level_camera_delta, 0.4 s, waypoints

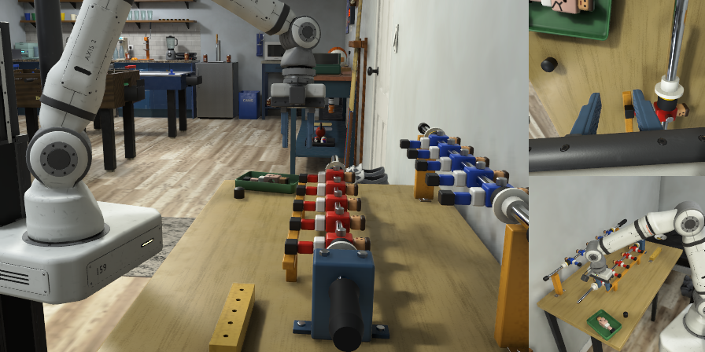R 70 204 1169, -2 99 -16, 99 0 -12, 39. Camera 331, 0 23 97, 100 0 0

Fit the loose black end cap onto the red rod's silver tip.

R411508514552500495500
